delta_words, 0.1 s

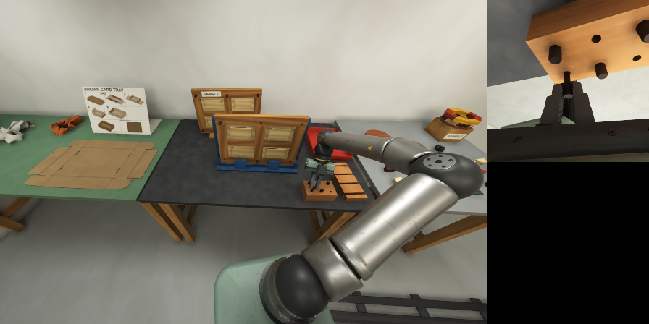R 322 617 424, -11 86 -49, 98 0 -22, 13. Base. Head -9 47. Camera 705, 0 73 68, 100 0 0

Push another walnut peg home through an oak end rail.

R up 37 tipaway 0 close 13 B500500500
